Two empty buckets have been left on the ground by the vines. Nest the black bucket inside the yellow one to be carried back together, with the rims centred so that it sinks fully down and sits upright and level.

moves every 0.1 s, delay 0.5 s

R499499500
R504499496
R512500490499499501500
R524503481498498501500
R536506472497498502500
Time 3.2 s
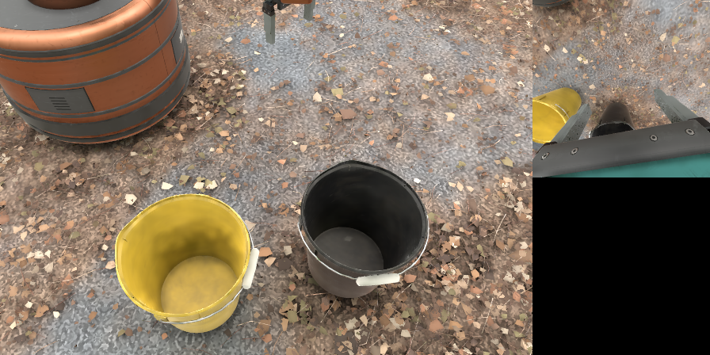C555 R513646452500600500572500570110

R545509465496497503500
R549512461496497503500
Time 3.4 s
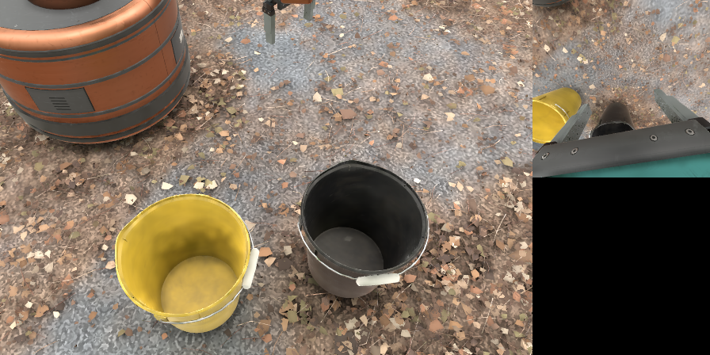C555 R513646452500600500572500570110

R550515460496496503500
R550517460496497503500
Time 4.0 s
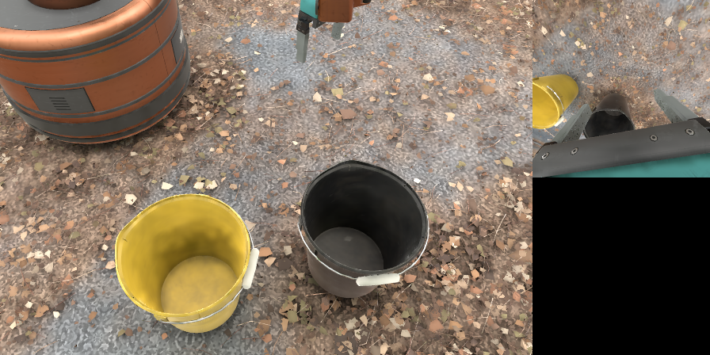C555 R533651436495600495568507573110

R545530461495496503500
R543533461495497503500
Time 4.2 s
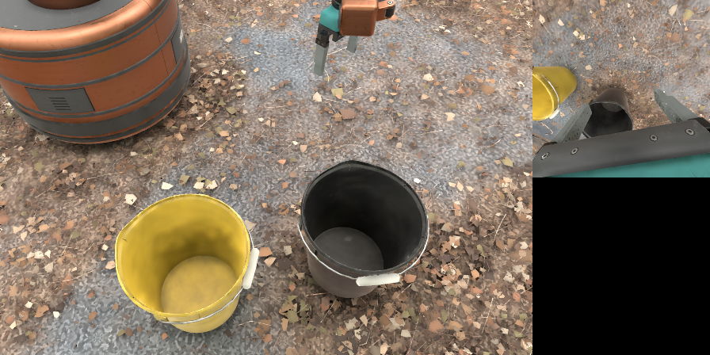C555 R542654429493599492567510574110

R539537462496497503500
R536542463496497503500
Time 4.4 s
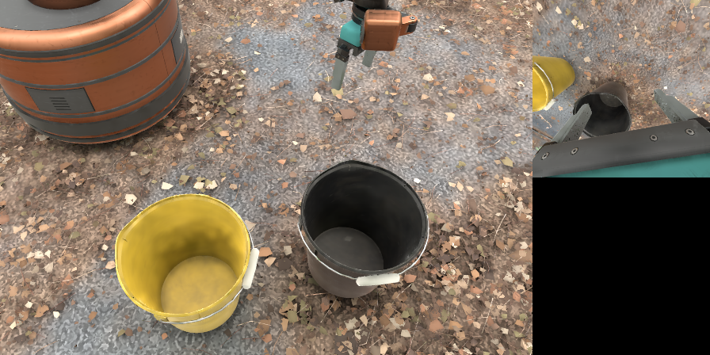C555 R551659422491599489565514575110

R529545466496496502500
R520547471496496502500
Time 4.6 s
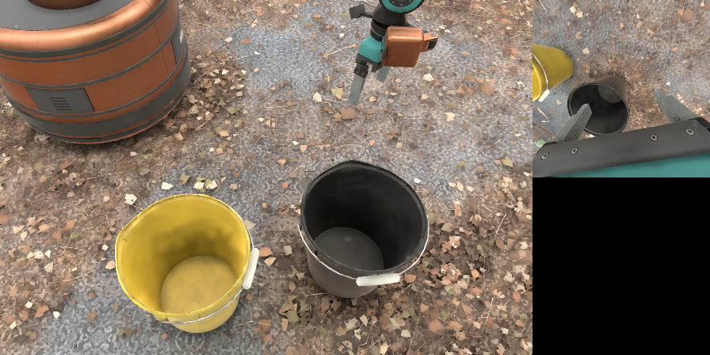C555 R559664416489598486563517576110

R510542478496497502500
R502535486
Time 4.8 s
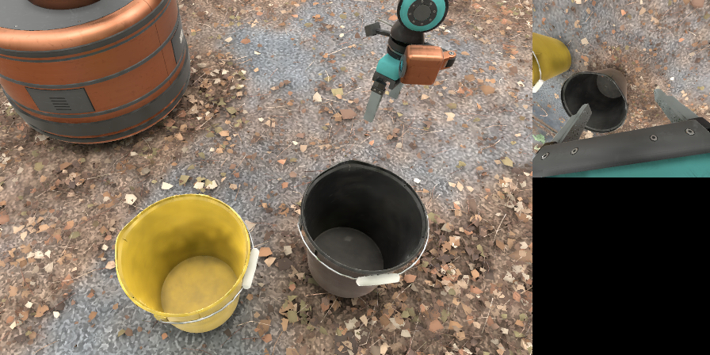C555 R566671409487598484561521577110

R498527491498499500500
R496521494
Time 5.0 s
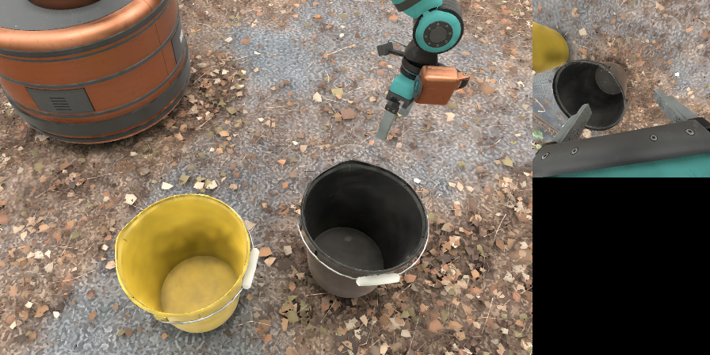C555 R572679403485597482559524577110

R496519495
R496518496
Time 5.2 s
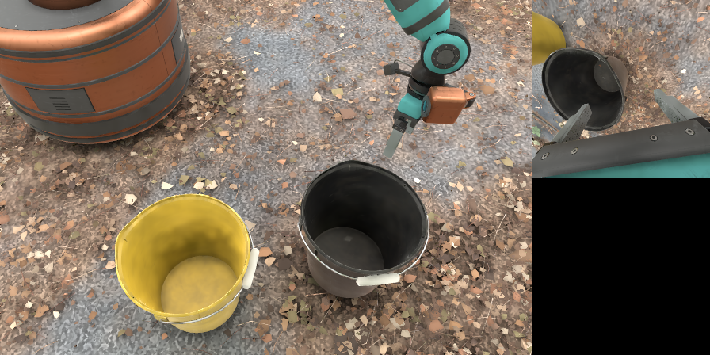C555 R575687398484597479557526578110

R496518495
R496518495
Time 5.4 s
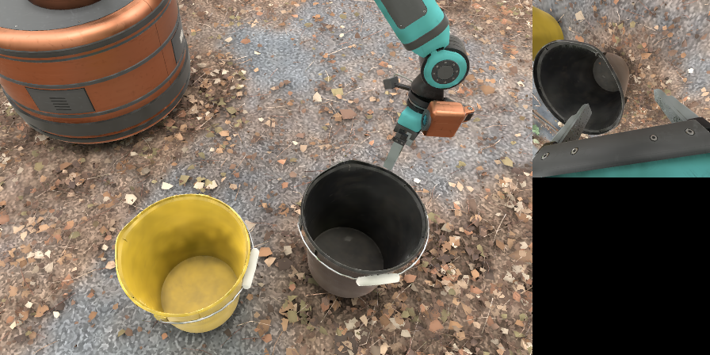C555 R575692396483596478556527578110

R496519495
R496519496
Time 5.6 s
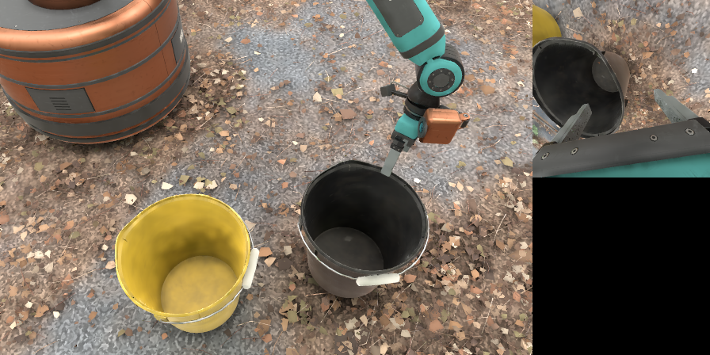C555 R574696395484596478556528578110

R497517496
R497516496
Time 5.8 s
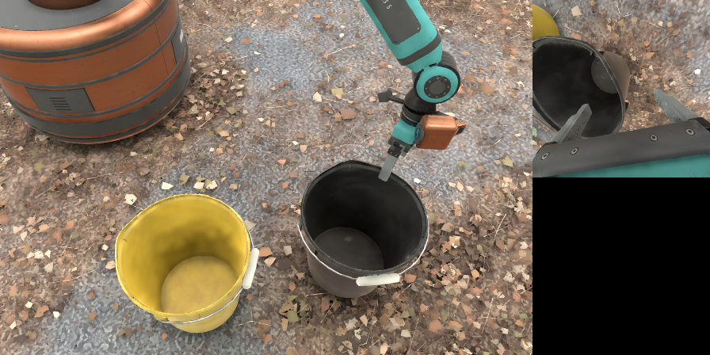C555 R574700395484596478556528578110

R497512497
R498507499
